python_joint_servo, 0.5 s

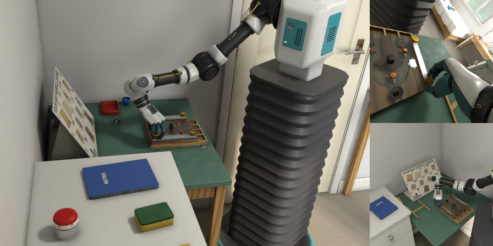R joints 30 25 58 55 -105 -111, 433 -353 61, 0 -1 -100, -22 97 -1, 19, tips 14 31 124, 24 65 125, 6 64 125, -10 40 66, -21 39 59. Torso joints 452. Base. Camera 1473 763 978, -64 -59 -49, -70 71 6
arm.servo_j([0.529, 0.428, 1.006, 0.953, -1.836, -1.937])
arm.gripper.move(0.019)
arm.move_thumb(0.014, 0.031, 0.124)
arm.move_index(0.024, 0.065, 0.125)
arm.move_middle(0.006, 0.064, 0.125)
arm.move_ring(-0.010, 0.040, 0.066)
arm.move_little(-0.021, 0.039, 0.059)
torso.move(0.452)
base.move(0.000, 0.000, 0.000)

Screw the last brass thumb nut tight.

arm.servo_j([0.059, 0.571, 1.589, 1.014, -1.165, -0.795])
arm.gripper.move(0.001)
arm.move_thumb(0.019, 0.057, 0.113)
arm.move_index(0.021, 0.048, 0.120)
arm.move_middle(0.005, 0.049, 0.119)
arm.move_ring(-0.010, 0.040, 0.061)
arm.move_little(-0.020, 0.040, 0.055)
